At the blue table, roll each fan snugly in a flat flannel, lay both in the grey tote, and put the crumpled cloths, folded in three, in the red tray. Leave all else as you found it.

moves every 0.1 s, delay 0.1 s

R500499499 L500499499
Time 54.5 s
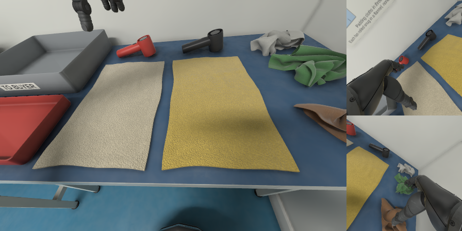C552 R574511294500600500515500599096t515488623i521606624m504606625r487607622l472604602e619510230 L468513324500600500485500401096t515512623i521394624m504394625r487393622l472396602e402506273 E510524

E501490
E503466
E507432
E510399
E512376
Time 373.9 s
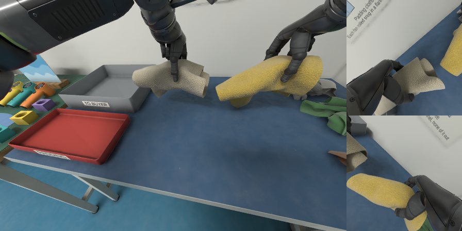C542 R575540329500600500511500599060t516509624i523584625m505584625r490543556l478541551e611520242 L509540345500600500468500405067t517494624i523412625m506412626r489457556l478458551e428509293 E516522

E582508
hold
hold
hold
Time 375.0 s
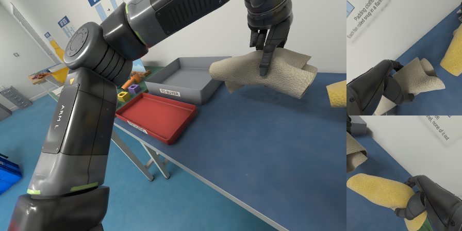C539 R609541293500600500549500587060t516509624i523584625m505584625r490543556l478541551e608521198 L554541333500600500434500425067t517494624i523413625m506412626r489457556l478458551e459510317 E540524

B501507500
B504521500
B507537500
B508548500
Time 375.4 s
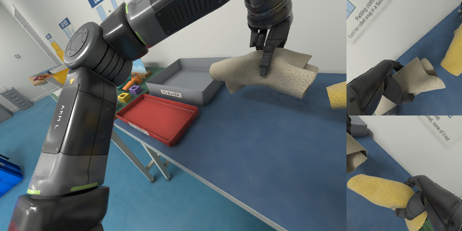C539 R608541293499600501549500587060t516509624i523583625m505584625r490543556l478541551e608521198 L554541333500600501434501425067t517494624i523413625m506412626r489457556l478458551e459510317 E540524

B509553501
B509550500
L502496496 B507540500
B504525500
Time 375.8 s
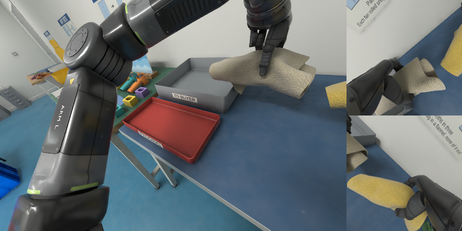C540 R609541293500600500549500587060t516509624i523583625m505583625r490543556l478541551e611520196 L554541333501600500434500425067t517494624i523413625m506412626r489457556l478458551e461510315 E540524

hold
hold
B500499500
B500501500
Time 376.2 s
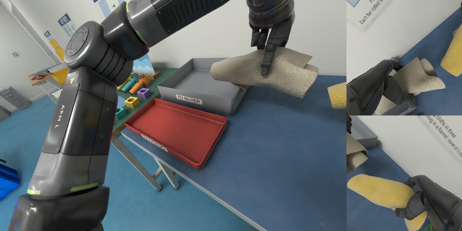C539 R609541293500600500549500587060t516509624i523583625m505583625r490543556l478541551e608521198 L554541333500600500434501425067t517494624i523413625m506412626r489457556l478458551e460510317 E540524

B500503500
B501504500
B501504500
B501504500
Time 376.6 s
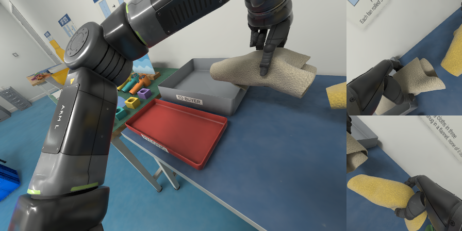C539 R609541293500600500549500587060t516509624i523583625m505583625r490543556l478541551e609521198 L554541333500600500434500425067t517494624i523413625m506412626r489457556l478458551e460510317 E540524

B501505500
B501505500
B501506500
B501507500
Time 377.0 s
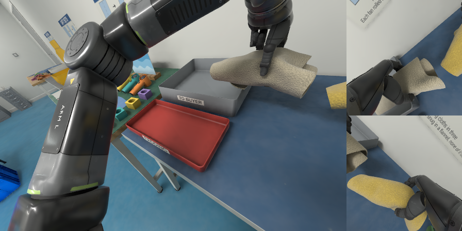C539 R609541293500600500549500587060t516509624i523583625m505583625r490543556l478541551e609521198 L554541333500600500434500425067t517494624i523413625m506412626r489457556l478458551e460510317 E540524

B501507500
B501507500
B501508500
Lt501458491 B502509500
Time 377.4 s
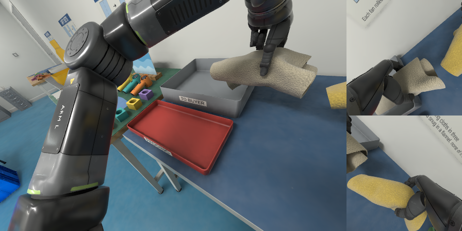C539 R609541293500600500549500587060t516509624i523583625m505583625r490543556l478541551e609521198 L554541333500600500434500425067t517494624i523413625m506412626r489457556l478458551e460510317 E540524

B502509500
B502509500
B501510500
Lm500526494 B502510500
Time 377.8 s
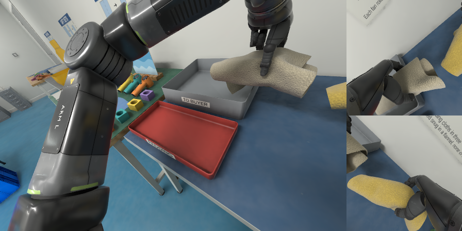C539 R609541293500600500549500587060t516509624i523583625m505583625r490543556l478541551e609521198 L554541333500600500434500425067t518494624i523413625m506412626r489457556l478458551e460510317 E540524

Li499521498 B502510500
B502511500
B501511500
B502511500
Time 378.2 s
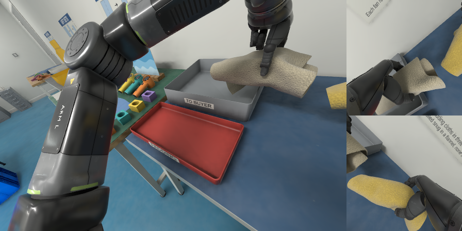C539 R609541293500600500549500587060t516509624i523583625m505583625r490543556l478541551e609520198 L554541333500600500434500425067t518494624i523413625m506412626r489457556l478458551e460510317 E540524

B502511500
B502511500
B502511500
B502511500
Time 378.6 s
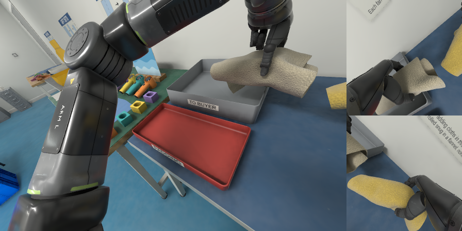C539 R609541293500600500549500587060t516509624i523583625m505583625r490543556l478541551e609520198 L554541333500600500434500425067t518494624i523413625m506412626r489457556l478458551e460510317 E540524

B502512500
B502512500
B502511500
B502511500
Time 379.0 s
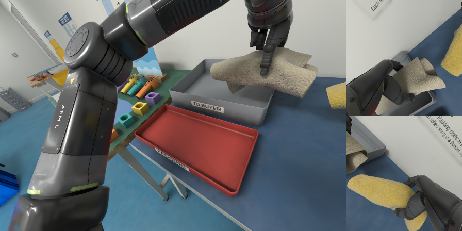C539 R609541293500600500549500587060t516509624i523583625m505583625r490543556l478541551e609521198 L554541333500600500434500425067t518494624i523413625m506412626r489457556l478458551e460510317 E540524

B502511500
B502511500
B502510500
B501510500
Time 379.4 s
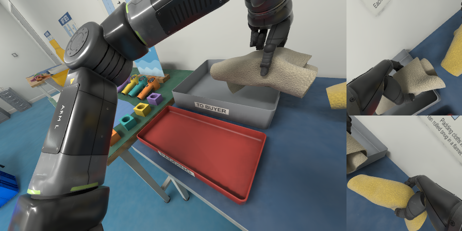C539 R609541293500600500549500587060t516509624i523583625m505583625r490543556l478541551e609521198 L554541333500600500434500425067t518494624i523413625m506412626r489457556l478458551e460510317 E540524

B501510500
B502509500
B502509500
B501509500
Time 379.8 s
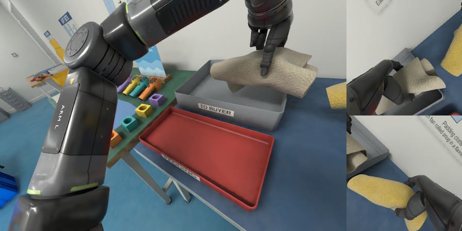C539 R609541293500600500549500587060t516509624i523583625m505583625r490543556l478541551e609521198 L554541333500600500434501425067t518494624i523413625m506412626r489457556l478458551e460510317 E540524

B501508500
B502508500
B502507500
B501507500
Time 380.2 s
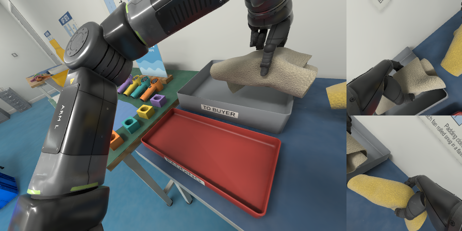C539 R609541293500600500549500587060t516509624i523583625m505583625r490543556l478541551e609521198 L554541333500600500434501425067t518494624i523413625m506412626r489457556l478458551e460510317 E540524

B501506500
B501506500
B501505500
B501505500
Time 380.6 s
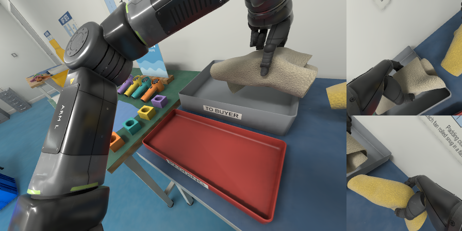C539 R609541293500600500549500587060t516509624i523583625m505583625r490543556l478541551e609520198 L554541333500600500434500425067t518494624i523413625m506412626r489457556l478458551e460510317 E540524

B501504500
B500503500
B500503500
hold
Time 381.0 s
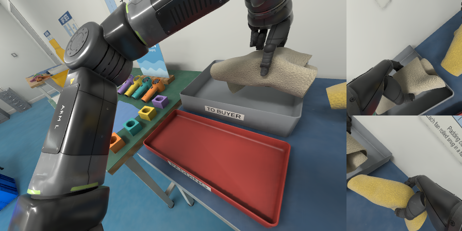C540 R609541293500600500549500587060t516509624i523583625m505583625r490543556l478541551e609520198 L554541333500600500434500425067t518494624i523413625m506412626r489457556l478458551e460510317 E540524

hold
B500501501
B501505500
B503516500
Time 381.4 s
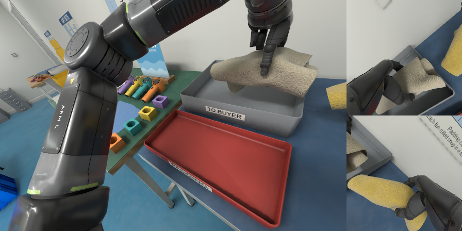C539 R609541293500600500549500587060t516509624i523583625m505583625r490543556l478541551e608521198 L554541333500600500434500425067t518494624i523413625m506412626r489457556l478458551e459510317 E540524

B505530500
B506537500
B506533500
B504520501
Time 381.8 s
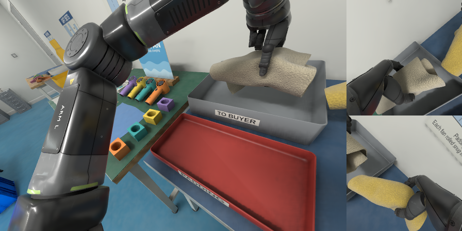C540 R608541294500600500549500587060t516509624i523583625m505583625r490543556l478541551e610520197 L553541334501600500434500425067t518494624i523413625m506412626r489457556l478458551e461510315 E540524

hold
hold
hold
hold
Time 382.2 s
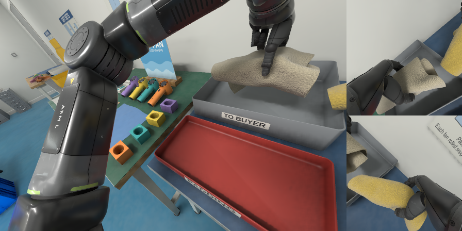C539 R609541293500600500549500587060t516509624i523583625m505583625r490543556l478541551e608521198 L554541333500600501434501425067t518494624i523413625m506412626r489457556l478458551e459510317 E540524

hold
hold
hold
hold
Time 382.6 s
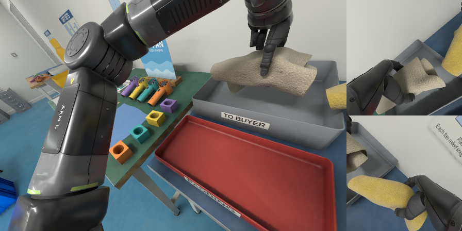C540 R609541293500600500549500587060t516509624i523583625m505583625r490543556l478541551e609520198 L554541333500600500434500425067t518494624i523413625m506412626r489457556l478458551e460510317 E540524

L499498499
E494500
E473499
E441497
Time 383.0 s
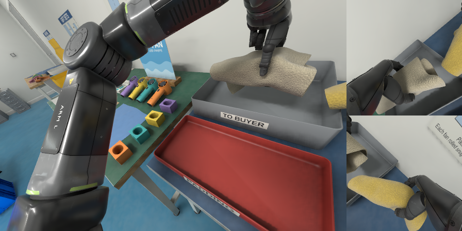C540 R608541294500600500548500588060t516509624i523583625m505583625r490543556l478541551e609520199 L553541334500600500435500424067t518494624i523413625m506412626r489457556l478458551e458510317 E539524

E411495
E395493
E400493
E427495
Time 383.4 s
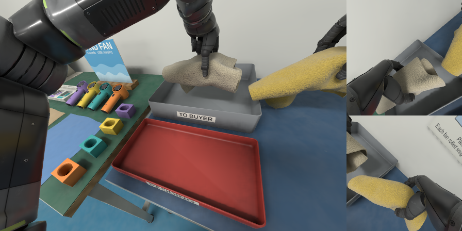C543 R580540325500600500517500599060t516509624i523583625m505583625r490543556l478541551e612519236 L515540345500600500464500407067t518494624i523413625m506412626r489457556l478458551e431509297 E519523

hold
hold
hold
hold
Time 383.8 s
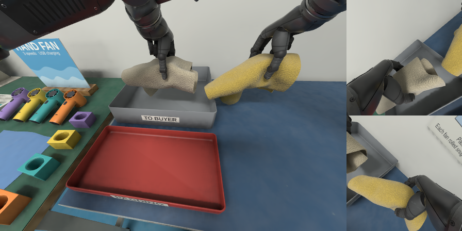C543 R561539338500600500499500600060t516509624i523583625m505583625r490543556l478541551e609519256 L494539345500600500481500402067t518494624i523413625m506412626r489457556l478458551e420509283 E508522

hold
hold
hold
hold
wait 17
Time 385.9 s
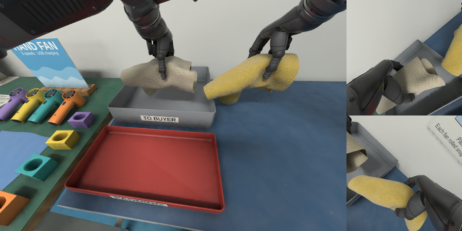C543 R561539338500600500498500600060t516509624i523583625m505583625r490543556l478541551e608519256 L493539345500600500481500402067t518494624i523413625m506412626r489457556l478458551e420509283 E508522

hold
hold
hold
hold
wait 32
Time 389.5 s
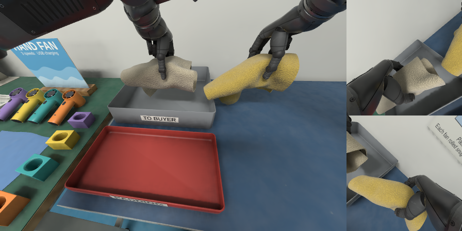C543 R561539338500600500498500600060t516509624i523583625m505583625r490543556l478541551e608519256 L493539345500600500481500402066t518494624i523413625m506412626r489457556l478458551e420509283 E508522

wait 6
L501499504
L503499509500499500500
L506501517
L508502521500498500500
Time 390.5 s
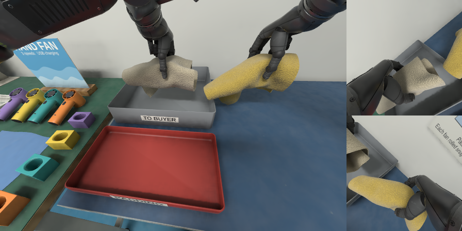C543 R561539338500600500498500600060t516509624i523583625m505583625r490543556l478541551e609519256 L494540347500600500482500402066t518494624i523413625m506412626r489457556l478458551e421509284 E508522

L509504522
L508506520500498500500
L506507517
L504508515
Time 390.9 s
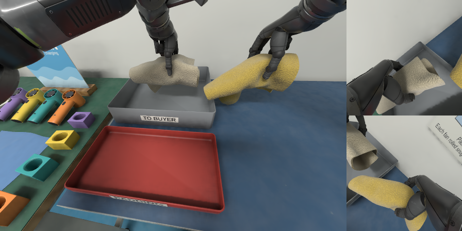C544 R561539338500600500498500600060t516509624i523583625m505583625r490543556l478541551e608519256 L497542356500600499484499401066t518494624i523413625m506412626r489457556l478458551e428511287 E508522

L503511512
L503514510
L502518508e507508506
L502520507e505508505
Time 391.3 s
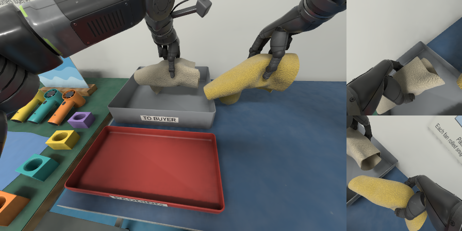C544 R561539338500600500498500600060t516509624i523583625m505583625r490543556l478541551e608519256 L499548361500600499484499401066t518494624i523413625m506412626r489457556l478458551e432514290 E508522

L502522506
L501522507
L501520509
R499498499 L501518511
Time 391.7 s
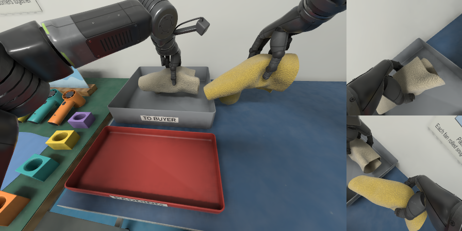C543 R561539338500600500498500600060t516509624i523583625m505583625r490543556l478541551e608519256 L500556364500600500484500401066t518494624i523413625m506412626r489457556l478458551e433518291 E508522

L501517513
L501516514
L501515515
L501514516
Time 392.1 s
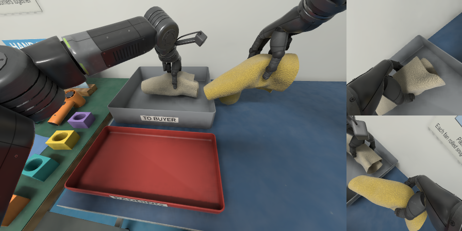C543 R561539338500600500498500600060t516509624i523583625m505583625r490543556l478541551e608519256 L500564370500600499484499401066t518494624i523413625m506412626r489457556l478458551e435522294 E508522

L501512517
L501511517
L502508514
L501506511
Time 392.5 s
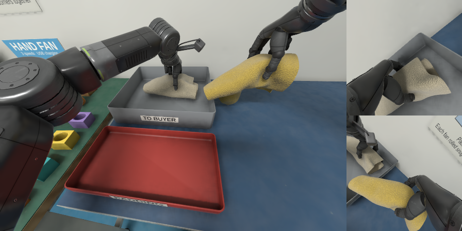C543 R561539338500600500498500600060t516509624i523583625m505583625r490543556l478541551e608519256 L501569377500600499484499401066t518494624i523413625m506413626r489457556l478458551e441527296 E508522

L500502506
hold
L499499499
hold
hold
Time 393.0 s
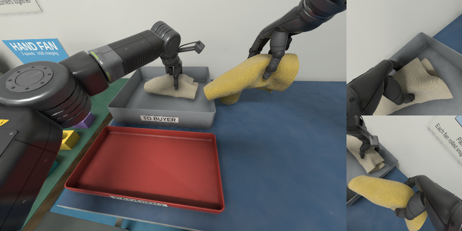C543 R561539338500600500498500600060t516509624i523583625m505583625r490543556l478541551e608519256 L502571379500600500484500401066t518494624i523413625m506413626r489457556l478458551e444529296 E508522

hold
L499499499
L499500499
L499501500
L500502500
L500502500
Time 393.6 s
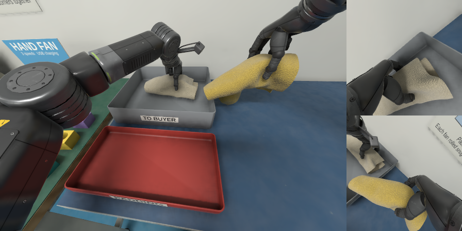C543 R561539338500600500498500600060t516509624i523583625m505583625r490543556l478541551e608519256 L502571380500600500484500401066t518494624i523413625m506413626r489457556l478458551e444530296 E508522

L499503500t501457491
L499503500
L499503500
L499498499
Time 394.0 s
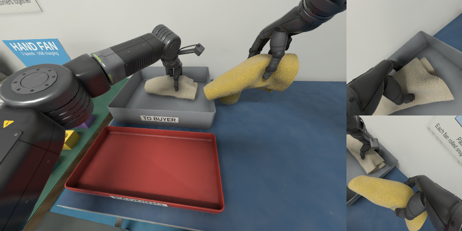C543 R561539338500600500498500600060t516509624i523583625m505583625r490543556l478541551e608519256 L502573380500600500484500401066t518494624i523413625m506414625r489457556l478458551e444531297 E508522

hold
L499498498
hold
hold
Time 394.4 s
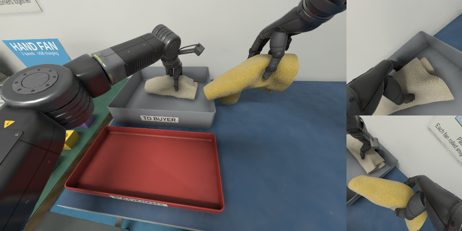C543 R561540338500600500498500600060t516509624i523583625m505583625r490543556l478541551e608519256 L502573380500600500484500401066t518494624i523413625m506414625r489457556l478458551e445531297 E508522

hold
hold
hold
hold
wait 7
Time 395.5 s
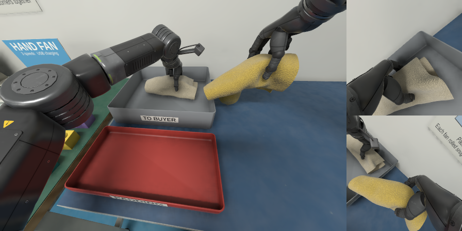C543 R561539338500600500498500600060t516509624i524583625m505583625r490543556l478541551e608519256 L502572380500600500484500401066t518494624i523413625m506414625r489457556l478458551e444531297 E508522

hold
hold
Li499521498
hold
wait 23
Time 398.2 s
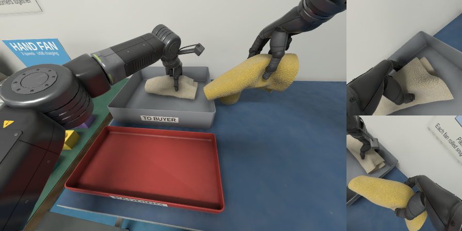C543 R561539338500600500498500600060t516509624i524583625m505583625r490543556l478541551e608519256 L502572380500600500484500401066t518494624i524414625m506414625r489457556l478458551e444531297 E508522

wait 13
Lt500461493i499518499m499521496r500500501
Lt499480500i499506501m500508499r500501504l501501503
Lt498503501i500492500m500492500r501502508l501502507
Lt498511500i500488500m500487500r500501506l501502505
Lt498512499i500488499m500487499l500501502
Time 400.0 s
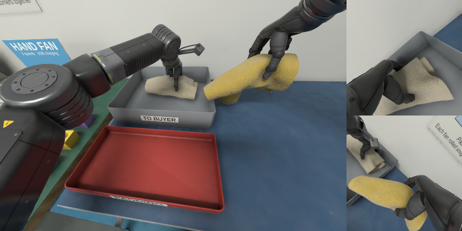C543 R561539338500600500498500600060t516509624i524583625m505583625r490543556l478541551e608519256 L502572380500600500484500401069t517496625i523411626m506412626r490459560l479460554e444531297 E508522

Lt499510498m500491499r500500502l500500502
L499499498t499506499i500499500m500498500r500500502l500500502
Lt500501500r500500502
Lt500497501r500500502l500500501
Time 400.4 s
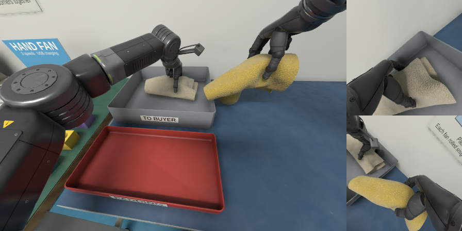C543 R561539338500600500498500600060t516509624i524583625m505583625r490543556l478541551e608519256 L502573380500600500484500401095t515509624i523399625m506399625r490459564l479461558e444531297 E508522

Lm500501500r500501501
hold
Lt501498500
L499499499
Lt501498500
hold
